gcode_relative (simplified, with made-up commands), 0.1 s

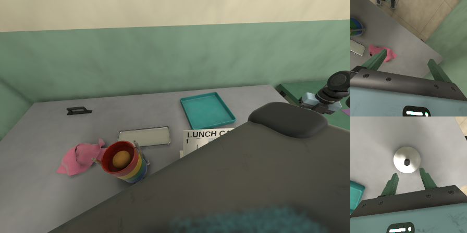R 161 -750 118, 0 0 -100, -84 -55 0, 57. L 331 436 344, 0 0 -100, 0 100 0, 110. Base. Head -29 52. Camera 144 -36 574, 54 -30 -78, -48 -88 0

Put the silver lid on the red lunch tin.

T1 G91 G1 X1.1 Y-0.4 Z-8.0 A0.0 B0.0 C-0.5 S49.8
